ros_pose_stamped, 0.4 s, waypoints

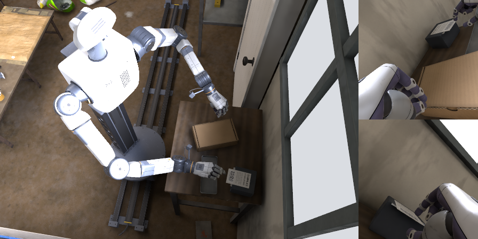R 681 62 81, 75 34 -57, 52 23 82, 14, tips 15 26 124, 15 67 125, 6 43 74, -10 40 66, -22 39 59. L 485 314 112, 27 -5 -96, -95 17 -27, 0, tips 15 -41 124, 21 -51 125, 4 -49 125, -13 -51 122, -27 -53 110. Base. Camera 812 -361 1435, -32 35 -88, 77 63 -3
right_pose: {position: {x: 0.6811, y: 0.0623, z: 0.0808}, orientation: {x: 0.484, y: 0.743, z: 0.390, w: 0.249}}
right_gripper: {position: 0.0138}
right_thumb: {thumb_x: 0.0150, thumb_y: 0.0263, thumb_z: 0.1244}
right_index: {index_x: 0.0149, index_y: 0.0669, index_z: 0.1252}
right_middle: {middle_x: 0.0064, middle_y: 0.0433, middle_z: 0.0741}
right_ring: {ring_x: -0.0099, ring_y: 0.0405, ring_z: 0.0661}
right_little: {little_x: -0.0217, little_y: 0.0386, little_z: 0.0594}
left_pose: {position: {x: 0.4848, y: 0.3144, z: 0.1124}, orientation: {x: -0.637, y: 0.759, z: -0.106, w: 0.088}}
left_gripper: {position: 0.0000}
left_thumb: {thumb_x: 0.0148, thumb_y: -0.0410, thumb_z: 0.1241}
left_index: {index_x: 0.0213, index_y: -0.0512, index_z: 0.1253}
left_middle: {middle_x: 0.0044, middle_y: -0.0494, middle_z: 0.1249}
left_ring: {ring_x: -0.0127, ring_y: -0.0508, ring_z: 0.1217}
left_little: {little_x: -0.0273, little_y: -0.0534, little_z: 0.1096}
base: {forward: 0.0000, left: 0.0000, turn_left: 0.000}

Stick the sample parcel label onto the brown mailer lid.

right_pose: {position: {x: 0.7003, y: 0.0700, z: 0.0815}, orientation: {x: 0.487, y: 0.741, z: 0.389, w: 0.251}}
right_gripper: {position: 0.0142}
right_thumb: {thumb_x: 0.0151, thumb_y: 0.0260, thumb_z: 0.1244}
right_index: {index_x: 0.0144, index_y: 0.0676, index_z: 0.1256}
right_middle: {middle_x: 0.0063, middle_y: 0.0432, middle_z: 0.0737}
right_ring: {ring_x: -0.0099, ring_y: 0.0407, ring_z: 0.0662}
right_little: {little_x: -0.0214, little_y: 0.0386, little_z: 0.0595}
left_pose: {position: {x: 0.4848, y: 0.3144, z: 0.1124}, orientation: {x: -0.636, y: 0.760, z: -0.106, w: 0.088}}
left_gripper: {position: 0.0001}
left_thumb: {thumb_x: 0.0158, thumb_y: -0.0446, thumb_z: 0.1231}
left_index: {index_x: 0.0213, index_y: -0.0481, index_z: 0.1249}
left_middle: {middle_x: 0.0044, middle_y: -0.0493, middle_z: 0.1249}
